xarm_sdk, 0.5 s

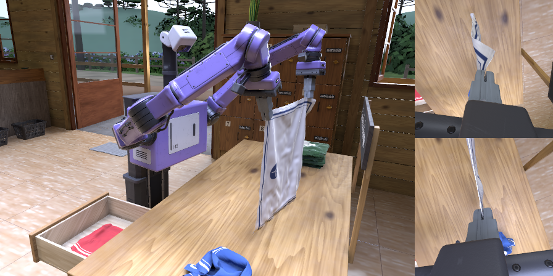R 569 -151 1244, 7 42 -90, 100 0 8, 2. L 568 208 1261, 8 -10 -99, 97 -23 11, 2. Base. Camera 910 -903 1414, -56 77 -29, 80 60 2
right.set_servo_cartesian([568.7, -151.0, 1243.8, 174.8, -24.9, 92.2])
right.set_gripper_position(16)
left.set_servo_cartesian([567.6, 207.7, 1260.6, 173.9, 4.6, 76.0])
left.set_gripper_position(15)
base.move(0.0, 0.0, 0.0)

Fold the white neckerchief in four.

right.set_servo_cartesian([570.2, -150.6, 1243.7, 174.3, -24.6, 92.4])
right.set_gripper_position(0)
left.set_servo_cartesian([569.5, 208.0, 1261.3, 173.6, 4.5, 76.0])
left.set_gripper_position(0)
base.move(0.2, 0.0, 0.0)
